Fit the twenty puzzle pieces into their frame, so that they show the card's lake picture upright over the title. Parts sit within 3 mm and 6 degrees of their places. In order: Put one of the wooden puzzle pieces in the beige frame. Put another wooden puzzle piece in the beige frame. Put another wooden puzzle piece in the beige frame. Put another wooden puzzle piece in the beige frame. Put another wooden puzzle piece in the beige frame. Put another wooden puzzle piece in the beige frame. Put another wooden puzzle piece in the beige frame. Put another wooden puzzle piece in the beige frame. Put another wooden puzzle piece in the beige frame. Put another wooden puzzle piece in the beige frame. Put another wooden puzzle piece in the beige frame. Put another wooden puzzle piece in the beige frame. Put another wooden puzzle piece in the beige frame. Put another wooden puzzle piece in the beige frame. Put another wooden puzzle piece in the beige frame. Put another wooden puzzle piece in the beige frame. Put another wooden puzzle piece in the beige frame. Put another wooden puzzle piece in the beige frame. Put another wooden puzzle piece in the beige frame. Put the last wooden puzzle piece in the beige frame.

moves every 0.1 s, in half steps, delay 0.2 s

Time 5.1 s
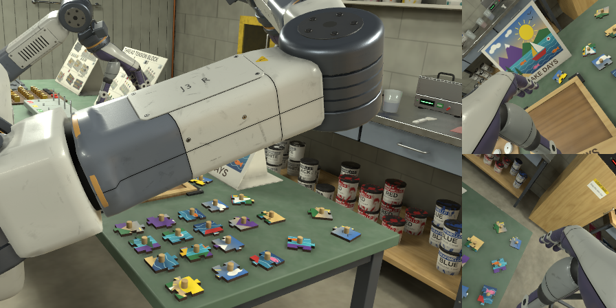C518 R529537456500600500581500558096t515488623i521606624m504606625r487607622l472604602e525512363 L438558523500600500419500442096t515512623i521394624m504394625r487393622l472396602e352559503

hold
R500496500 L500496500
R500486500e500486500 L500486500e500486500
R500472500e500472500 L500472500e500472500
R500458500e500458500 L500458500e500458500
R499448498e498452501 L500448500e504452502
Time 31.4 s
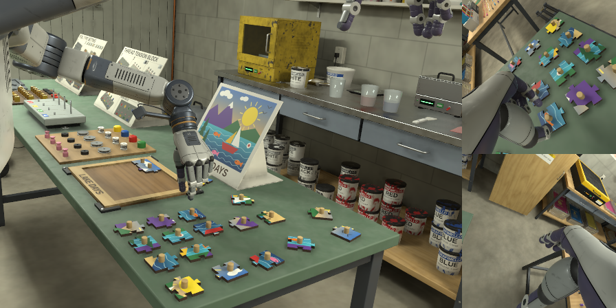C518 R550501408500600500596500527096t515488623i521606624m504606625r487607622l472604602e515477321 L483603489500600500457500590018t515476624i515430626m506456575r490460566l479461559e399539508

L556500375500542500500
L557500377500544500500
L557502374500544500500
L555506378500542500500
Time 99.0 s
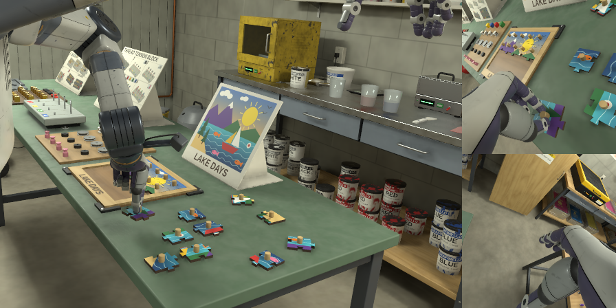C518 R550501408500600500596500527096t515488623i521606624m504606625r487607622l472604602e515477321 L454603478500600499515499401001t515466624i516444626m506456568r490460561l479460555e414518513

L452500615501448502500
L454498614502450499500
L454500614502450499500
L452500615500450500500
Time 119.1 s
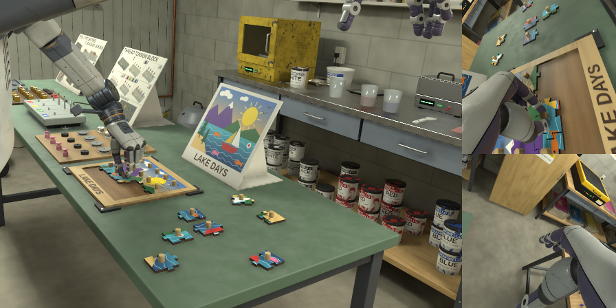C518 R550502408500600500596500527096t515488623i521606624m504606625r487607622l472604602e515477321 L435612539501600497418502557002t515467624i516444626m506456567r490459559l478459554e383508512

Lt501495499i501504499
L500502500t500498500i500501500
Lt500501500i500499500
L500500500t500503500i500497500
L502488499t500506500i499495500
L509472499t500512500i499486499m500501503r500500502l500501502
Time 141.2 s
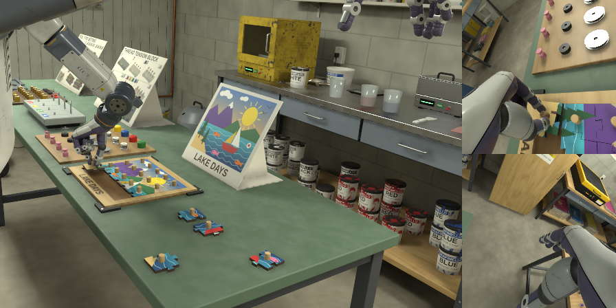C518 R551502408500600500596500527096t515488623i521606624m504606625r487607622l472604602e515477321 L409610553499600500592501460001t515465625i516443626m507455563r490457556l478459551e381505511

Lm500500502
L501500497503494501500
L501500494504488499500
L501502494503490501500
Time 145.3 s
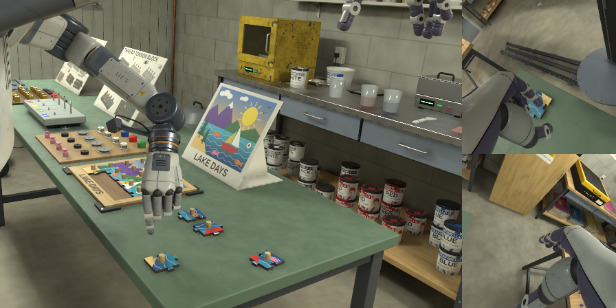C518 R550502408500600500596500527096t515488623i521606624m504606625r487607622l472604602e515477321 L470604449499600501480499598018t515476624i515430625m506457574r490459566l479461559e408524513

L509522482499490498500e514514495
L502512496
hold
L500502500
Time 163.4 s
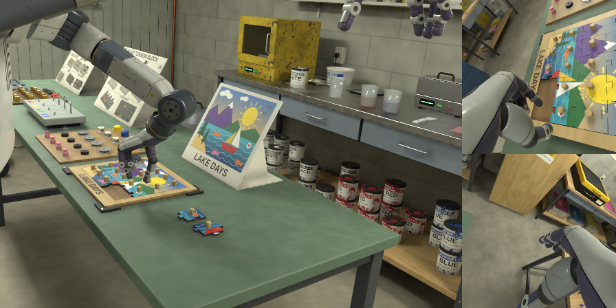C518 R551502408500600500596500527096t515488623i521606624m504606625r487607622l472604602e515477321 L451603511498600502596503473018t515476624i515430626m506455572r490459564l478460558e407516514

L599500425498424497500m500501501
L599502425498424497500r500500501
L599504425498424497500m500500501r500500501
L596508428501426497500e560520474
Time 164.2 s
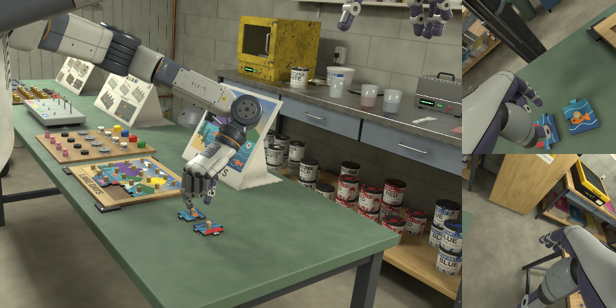C518 R551502408500600500596500527096t515488623i521606624m504606625r487607622l472604602e515477321 L492605481499600500570500571018t515476624i515430626m506456574r490460566l478461559e439529504

L503514501
hold
L498502501502500499500
hold
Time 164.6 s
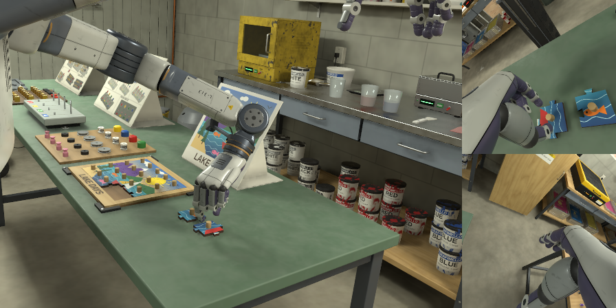C518 R550501408500600500596500527096t515488623i521606624m504606625r487607622l472604602e515477321 L495609479500600499564501577018t515476624i515430626m506456574r490460566l478461559e440530503

hold
L500510500t500495500i500505500
L500520500
L500526500t500495500i500506500
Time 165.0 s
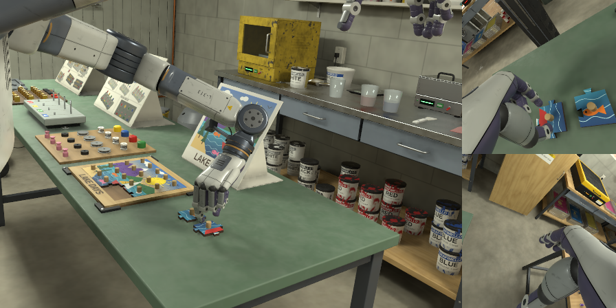C518 R550502408500600500596500527096t515488623i521606624m504606625r487607622l472604602e515477321 L495609479500600500564500577017t515476624i515430626m506456574r490460566l478461559e440531503

L501522502t499496500i500506500
L500514500t499496500i500506500
Lt500496500i501506500
Lt500496500i501506500
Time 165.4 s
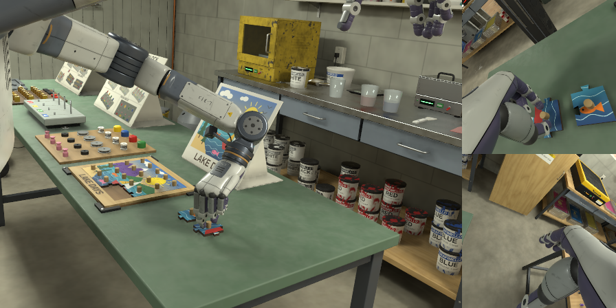C518 R551502408500600500596500527096t515488623i521606624m504606625r487607622l472604602e515477321 L495613479500600500564500577007t515470624i516438626m506456574r490460566l478461559e441532502

Lt500496500i501506500
Lt500501500i500507500
L501504502t500496499i500505498l501500500
Lt501492497i501508496m500500498r500500498l501500499
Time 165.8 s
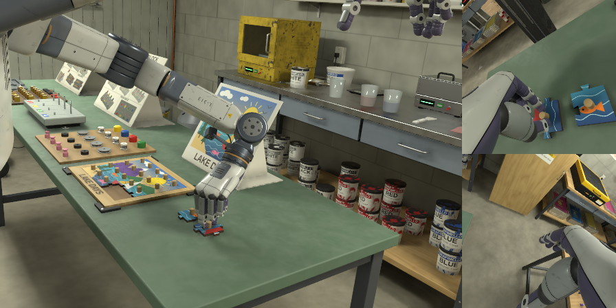C518 R550501407500600500596500527096t515488623i521606624m504606625r487607622l472604602e515477321 L495613479500600500564500577003t515467625i516443626m506456574r490460566l478461559e441532502

Lt501486496i502510496m500500497r500500497l501500497
L500494500t501486496i502511495m500500497r500500497
L498478501500498500500m500500497r500500497l501500497
L487460509500490500500m500500497r500500497
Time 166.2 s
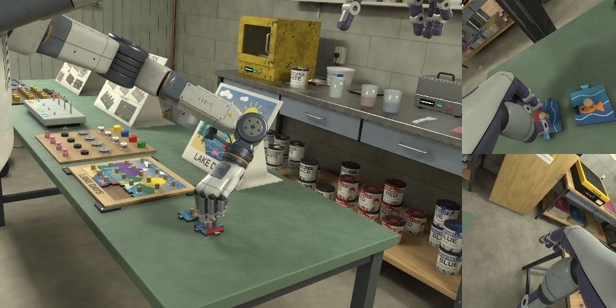C518 R550501408500600500596500527096t515488623i521606624m504606625r487607622l472604602e515477321 L495613479500600500564500577001t515467624i516445626m506456572r490460564l479461557e441532502

L465448524500474500500m500500497r500500497l500500498
L440454543500456500500
L415470560499438498500m500500497r500499497l500500498
L399488571498428501500
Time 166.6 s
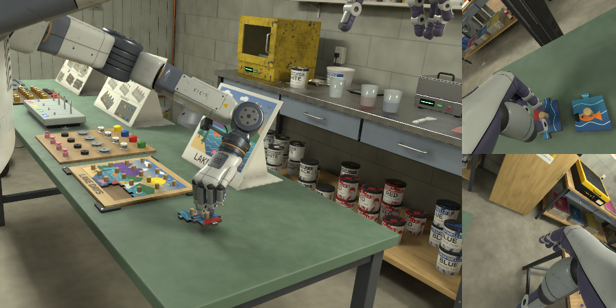C518 R551502408500600500596500527096t515488623i521606624m504606625r487607622l472604602e515477321 L490605482500600501554500584001t515466624i516444626m506456568r490460560l479461554e430527508

L394496575498424501500m500500497r500499497l500499498
L394500575500422500500
L392500573500422500500m500500497r500499498l500499499
L394498572499422498500
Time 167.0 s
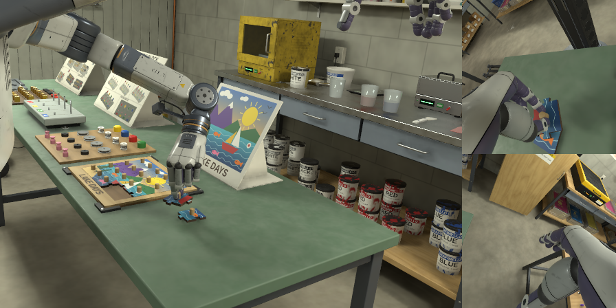C518 R550501408500600500596500527096t515488623i521606624m504606625r487607622l472604602e515477321 L473603494500600500515500599001t515466624i516444626m506456566r490459558l479460552e408520513

L397498572499424498500
L396502575500424500500m500499499r499499499l500499499
L397506572500426500500e425444476
L413514561500436500500
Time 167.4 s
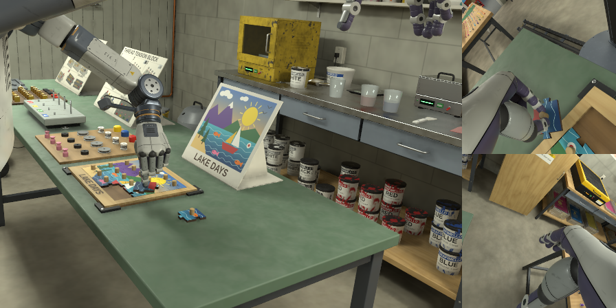C518 R550501408500600500596500527096t515488623i521606624m504606625r487607622l472604602e515477321 L452603508500600500461500592001t515466624i516444626m506456563r490458556l478459551e384507512

L435526547500452500500
L460532527500472500500
L482528512
L497520502500496500500
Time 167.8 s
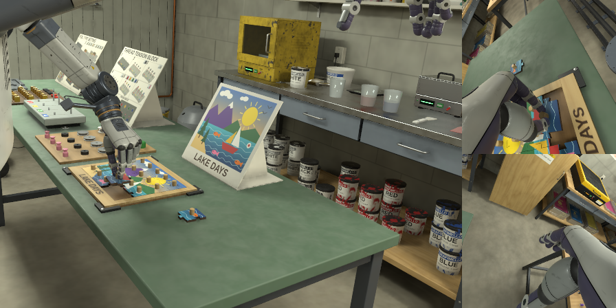C518 R550501408500600500596500527096t515488623i521606624m504606625r487607622l472604602e515477321 L432606521500600500423500564001t515466624i516444626m507455562r490457555l478458551e373498508

hold
hold
hold
hold
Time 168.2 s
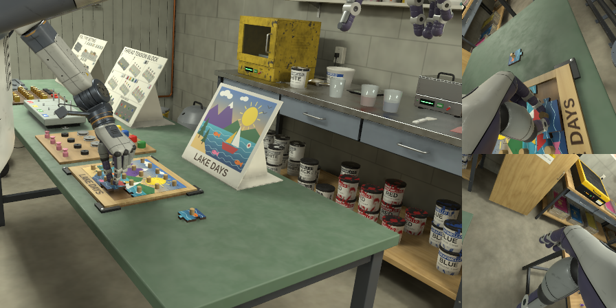C518 R551502408500600500596500527096t515488623i521606624m504606625r487607622l472604602e515477321 L431610522500600500421500561001t515466624i516444626m507455562r490457555l478458551e373499508

L502500499502500496500
L502500499503500491500
L499500498504500488500
L496502498507500488500
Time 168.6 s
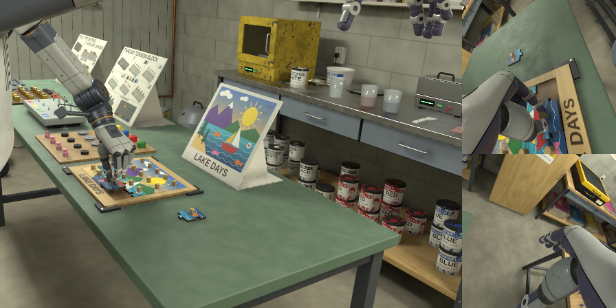C518 R551502408500600500596500527096t515488623i521606624m504606625r487607622l472604602e515477321 L431610522502600500421501561001t515466624i516444626m507455562r490457555l478458551e373499508

L498502497504500492500
L499504498
L502506499
L502508499
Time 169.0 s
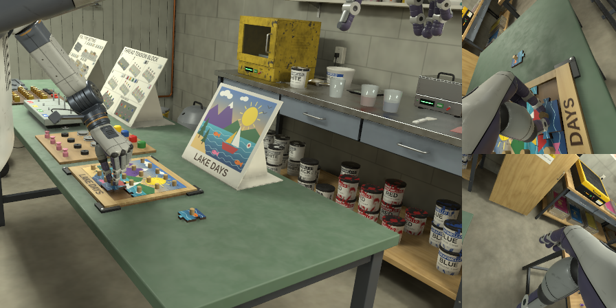C518 R550501408500600500596500527096t515488623i521606624m504606625r487607622l472604602e515477321 L431610522508600504421504561001t515466624i516444626m507455562r490457555l478458551e371499507

L500506500
hold
hold
hold
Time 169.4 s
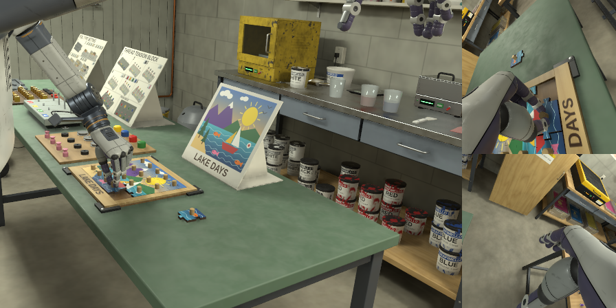C518 R551502408500600500596500527096t515488623i521606624m504606625r487607622l472604602e515477321 L431611521509600503421505561001t515466624i516444626m507455562r490457555l478458551e372500508

hold
L500500500500502500500
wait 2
L498500501501502502500
L501500502497502507500
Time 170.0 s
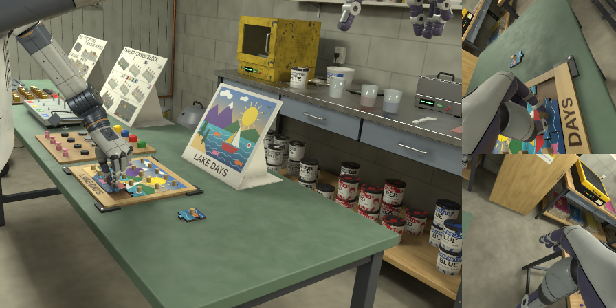C518 R551502408500600500596500527096t515488623i521606624m504606625r487607622l472604602e515477321 L431611521509600503422505562001t515466624i516444626m507455562r490457555l478458551e372500508

L504502502492500513500
L504504502492498513500
L504504502492500510500
L501502502
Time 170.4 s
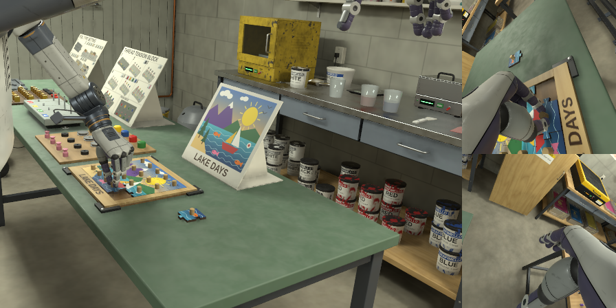C518 R550501408500600500596500527096t515488623i521606624m504606625r487607622l472604602e515477321 L431612522503600500422502562001t515466624i516444626m507455562r490457555l478458551e374501509

hold
hold
hold
hold
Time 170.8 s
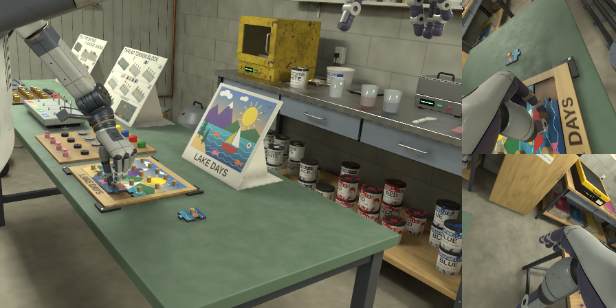C518 R550501408500600500596500527096t515488623i521606624m504606625r487607622l472604602e515477321 L431612522500600498422502562001t515466624i516444626m507455562r490457555l478458551e376501509

L500502500t501494498i501506498
L500504500t499500500i500501500
L500504500t500502500i500498500
L500500500t500504500i499496500
L502488499t500510500i499487499m500500502r500501502l500501501
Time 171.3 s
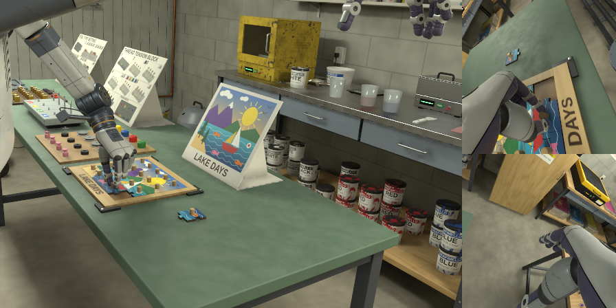C518 R550501408500600500596500527096t515488623i521606624m504606625r487607622l472604602e515477321 L432612522500600498422502562003t514468624i516443626m507455562r490457555l478458551e376501509

L506472498t501513500i499485499m500503504r500502506l501502505
L524458489t501505500i500491500m500501505r500501505l501501504
L545454477503500501500i500498500m500501507l501502503
L571466462t500497500m500500506r500501505l500501504
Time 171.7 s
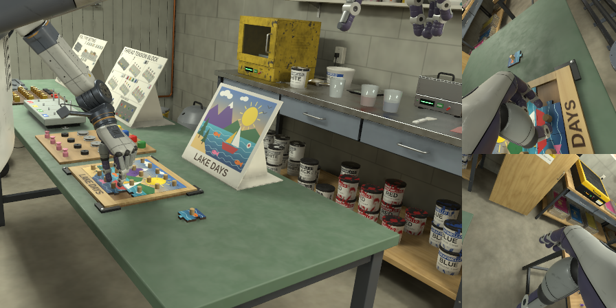C518 R550502408500600500596500527096t515488623i521606624m504606625r487607622l472604602e515477321 L433608521500600498422501562020t515479624i515429625m507457566r490459560l478460554e374499508

L588482452m500500506
L599494447500502500500m500500502l500499503
L603498445m500499502r500500502l501500502
L601500446
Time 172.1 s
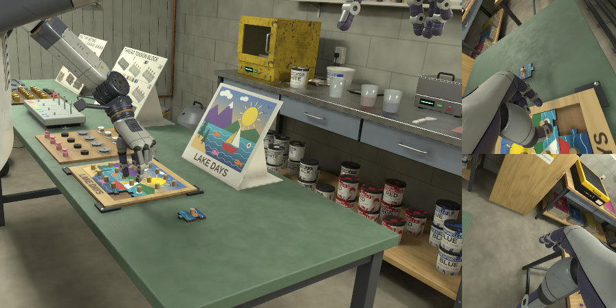C518 R550501407500600500596500527096t515488623i521606624m504606625r487607622l472604602e515477321 L447603513500600499422500562017t515476624i515430625m507457573r490460565l478461558e375499509

L603500445502502499500
L601502446
L598506445
L583516455
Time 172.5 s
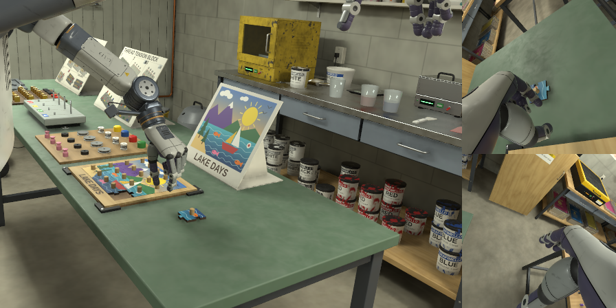C518 R550501408500600500596500527096t515488623i521606624m504606625r487607622l472604602e515477321 L468603503500600500423500564017t515476624i515430625m507456574r490460566l479461560e384507512

L564524466
L535526481
L512520492
L500512500
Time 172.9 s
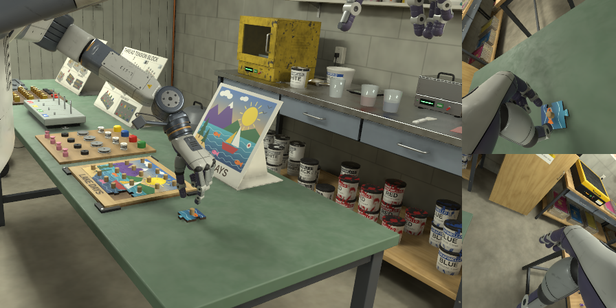C518 R551502408500600500596500527096t515488623i521606624m504606625r487607622l472604602e515477321 L484607494500600500423500564017t515476624i515430625m507456574r490460566l479461560e397518513

hold
hold
hold
L502510499t500495500i500504500e508496502
L502522499e514506500
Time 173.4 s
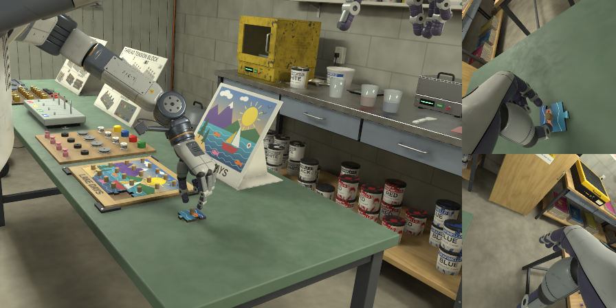C518 R550501408500600500596500527096t515488623i521606624m504606625r487607622l472604602e515477321 L484609494500600500423500564017t515476624i515430625m507456574r490460566l479461560e398519513

L503526501t500495500i500504500
L500524500t500496500i500505500
L500514500t500496500
Lt500496500i500505500
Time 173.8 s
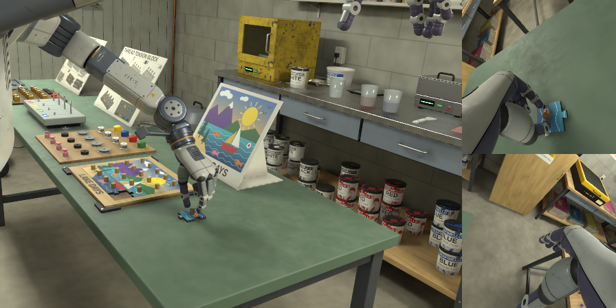C518 R550501408500600500596500527096t515488623i521606624m504606625r487607622l472604602e515477321 L485613494500600500423500564010t515470624i515434625m507456574r490460566l479461560e400520513

Lt500495500i501505500
Lt500495500i501505500
Lt500499500i501506500
hold
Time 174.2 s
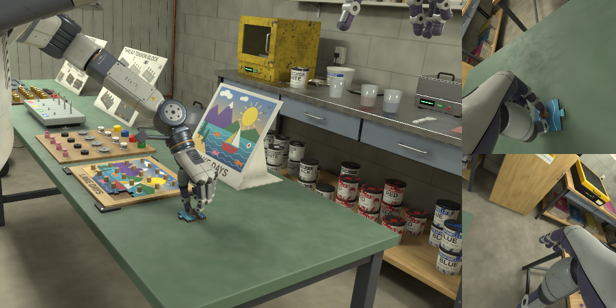C518 R550501408500600500596500527096t515488623i521606624m504606625r487607622l472604602e515477321 L485613494500600500423500564004t515467625i516440626m507456574r490460566l479461560e400520513

Lt500494498i500504498r500500499l500500499
L498494501t501489497i501507497m500500497r500500497l500500498
L498478501500502500500t501486496i502510496l501500497
L495460503500510500500t501489497i502509497m500500497r500500497
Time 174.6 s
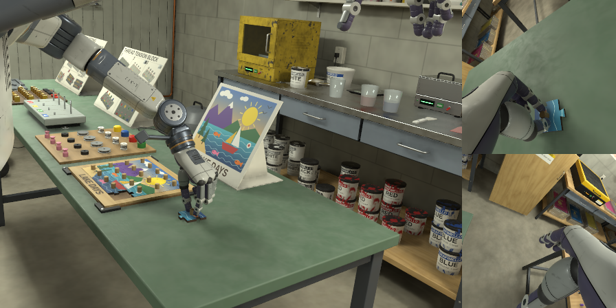C518 R551502408500600500596500527096t515488623i521606624m504606625r487607622l472604602e515477321 L485613494500600500423500564001t515466625i516442626m507456574r490460566l479461559e400520513

L487448506500524500500t501494498i501506498m500500497r500500497l501499497
L478452507500542500500t500495498i500505498m500500497r500500497
L469470511500560500500m500500497l500499498
L464488515500568500500t501493498i501507498m500500497r500499498l500499498
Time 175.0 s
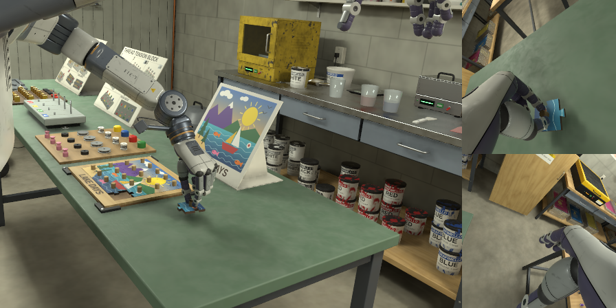C518 R551502408500600500596500527096t515488623i521606624m504606625r487607622l472604602e515477321 L483607495500600500428500569000t515464624i516442626m507456570r490460562l479461556e398517514

L464498515500572500500t501492498i501508498m500500497r500499498
L462500516498574501500t501491497i501509497m500500497r500499498l500499498
L462500516498574501500t501489497i502510497m500500497r500499498
L462500516500576500500t501488496i502511496r500499498l500499498
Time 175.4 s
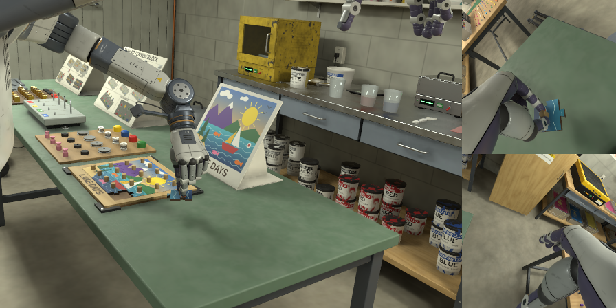C518 R551502408500600500596500527096t515488623i521606624m504606625r487607622l472604602e515477321 L476603498501600500471500596001t515465624i516442625m507456566r490459559l479459553e401519514

L463502513501574502500m500499498
L461502514501574502500r500499499
L461502514501574502500
L462502516501574502500e519500499
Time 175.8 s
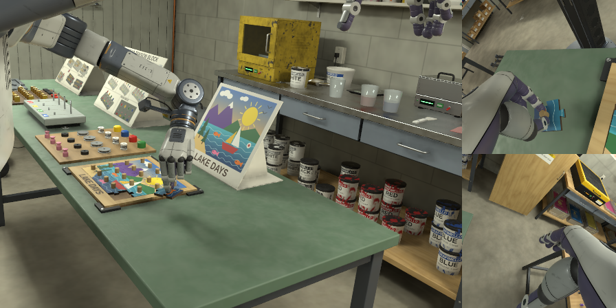C518 R550502408500600500596500527096t515488623i521606624m504606625r487607622l472604602e515477321 L468603501501600500522500597000t515464624i516442625m507455563r490458557l478458551e405521513

L462502516501576502500e514496500
L462502516501576502500
L461500514501574502500r499499499
L461500514501572502500
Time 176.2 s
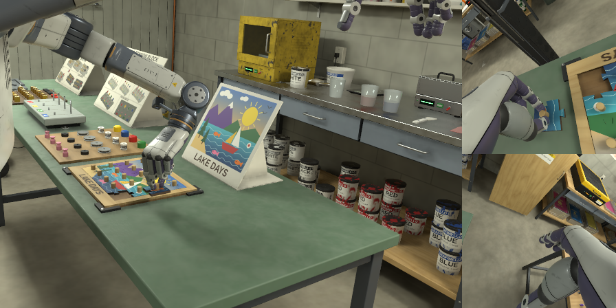C518 R551502408500600500596500527096t515488623i521606624m504606625r487607622l472604602e515477321 L460603504501600499568500573001t515464624i516442625m507455563r490458557l478458551e408521513

L461500514501572502500
L461500514500574500500
L460500515500574500500
L461502514501574502500
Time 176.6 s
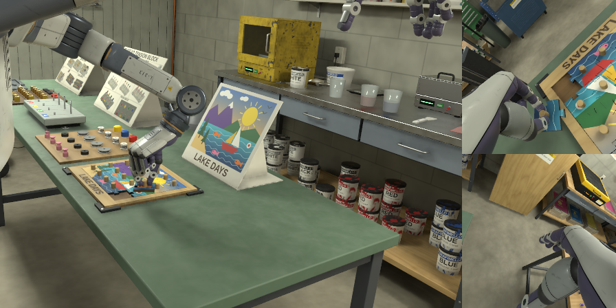C518 R550502408500600500596500527096t515488623i521606624m504606625r487607622l472604602e515477321 L453603506500600500593500537001t515464624i516442625m507455563r490457556l478458551e406520513

L461500514501572502500
L461502514500572500500
L462504516500572500500
L469514511500562500500
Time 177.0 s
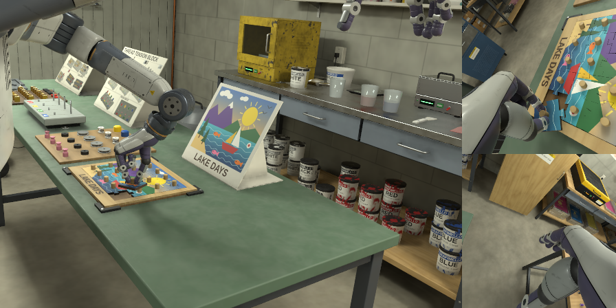C518 R550502408500600500596500527096t515488623i521606624m504606625r487607622l472604602e515477321 L445603509500600500599500485001t515464624i516442625m507455563r490457556l478458551e401517514

L477524509500544500500
L486532505500528500500
L494530502t501493498i501508497
L498520501t501496499i500505498m500501501r500500501l500500501
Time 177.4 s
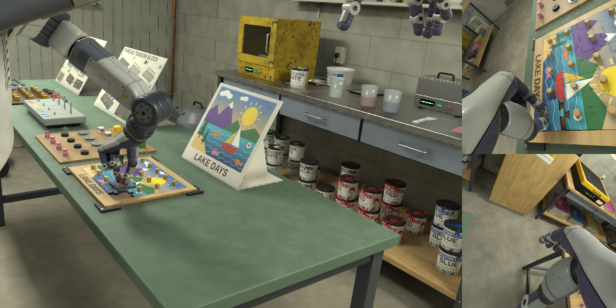C518 R550501408500600500596500527096t515488623i521606624m504606625r487607622l472604602e515477321 L438606512500600499583500444001t515464624i516442625m507455563r490457556l478458551e394514513

Lm500501502r500501502l501501502
L500502500502500499500t501495499m500501503r500501502
Lr500501502
hold
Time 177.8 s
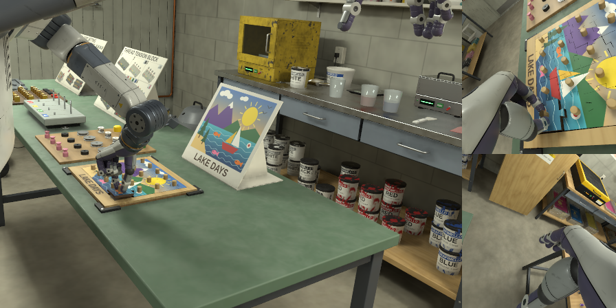C518 R551502408500600500596500527096t515488623i521606624m504606625r487607622l472604602e515477321 L438610512499600500581500441001t515465624i516442625m507456564r490458558l478459552e394515513

hold
L501502497504498502500
L501502497509498506500
L501502497512500507500
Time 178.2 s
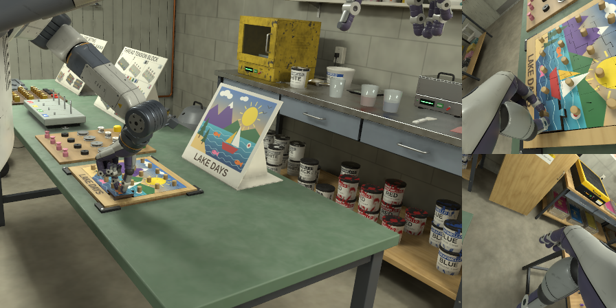C518 R551502408500600500596500527096t515488623i521606624m504606625r487607622l472604602e515477321 L438610512500600500581500441001t515465625i516442625m507456566r490459559l479459553e395516513

L501502497512500507500
L501506497508500504500
L501508497
L500508500501500502500
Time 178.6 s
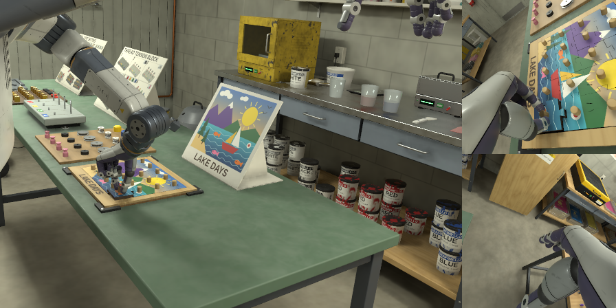C518 R551502408500600500596500527096t515488623i521606624m504606625r487607622l472604602e515477321 L438610511495600508581508442001t515465625i516442625m507456566r490459559l479459553e398518513

L500506500
hold
Lt501493498l500500501
Lt501492498i501507498r500499499l501500500
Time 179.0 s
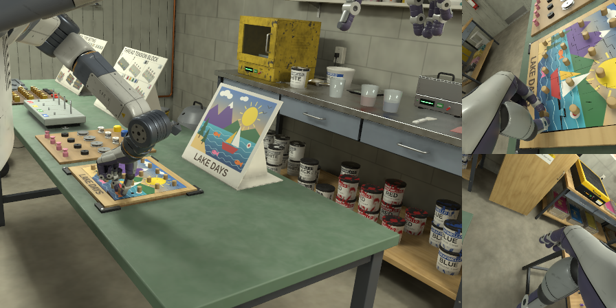C518 R550501407500600500596500527096t515488623i521606624m504606625r487607622l472604602e515477321 L438611511494599509581510442001t515465625i516442625m507456566r490459559l479459553e399519513

Lt501491497i501508498m500500499l500500499
Lt501489497i502509497m500499498r500499498l500499498
Lt501488496i502510496r500499498
L500500500i502511496m500499498
L500494500
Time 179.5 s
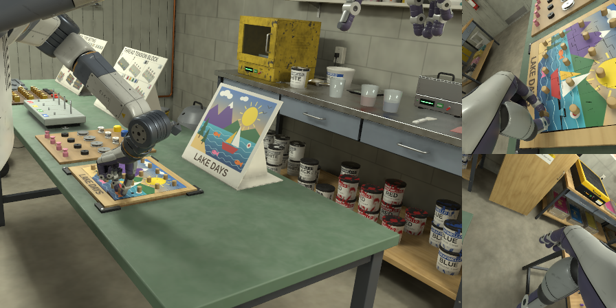C518 R550502407500600500596500527096t515488623i521606624m504606625r487607622l472604602e515477321 L438611511494599509581510442001t515465624i516443625m507455564r490457557l478459552e399519513

L501490502500500500500r500500499
Lt501492498i501507498
Lt500496499i500505499m500501501r500500501
Lm500501502r500501502l501501501
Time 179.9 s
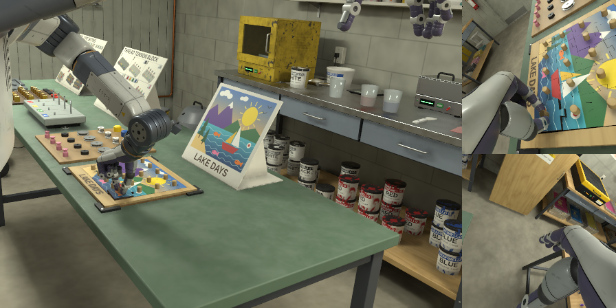C518 R551502408500600500596500527096t515488623i521606624m504606625r487607622l472604602e515477321 L438610511494599509581510442001t515464624i516442625m507455563r490457556l478458551e399519513

Lm499501503l501501502
L500500500
L498500501494498499500
L498500501491498497500
